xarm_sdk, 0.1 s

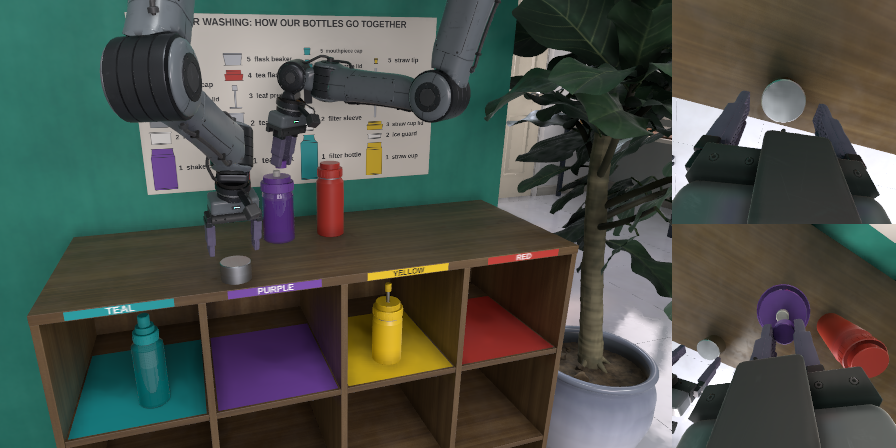R 427 61 1111, 19 16 -97, 62 -78 0, 26. L 219 207 977, 26 3 -97, 12 -99 0, 83. Base. Camera -792 275 1354, 91 -26 -32, -28 -96 0
right.set_servo_cartesian([427.2, 60.8, 1111.5, -179.9, -14.5, 38.5])
right.set_gripper_position(238)
left.set_servo_cartesian([218.6, 206.7, 977.1, -179.9, -14.9, 7.0])
left.set_gripper_position(751)
base.move(0.0, 0.0, 0.0)

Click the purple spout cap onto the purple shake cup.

right.set_servo_cartesian([439.3, 69.7, 1111.5, -179.9, -14.8, 38.5])
right.set_gripper_position(2)
left.set_servo_cartesian([218.2, 206.6, 977.0, -179.9, -14.9, 7.0])
